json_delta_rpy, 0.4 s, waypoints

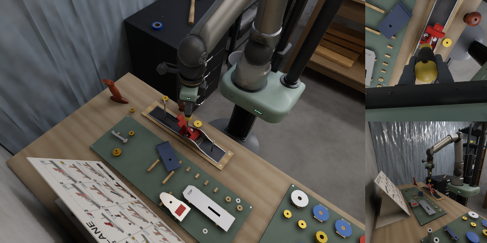R 439 -42 1024, 0 0 -100, -88 -48 0, 31. Base. Camera 846 237 1639, -46 -34 -82, -62 78 3

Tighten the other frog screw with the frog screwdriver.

{"arm": {"position": {"x": 1.8, "y": 0.4, "z": 3.9}, "rotation": {"roll": 0.2, "pitch": -0.2, "yaw": -29.6}, "grip": 0.20}, "base": {"forward": 0.0, "left": 0.5, "turn_left": 0.0}}
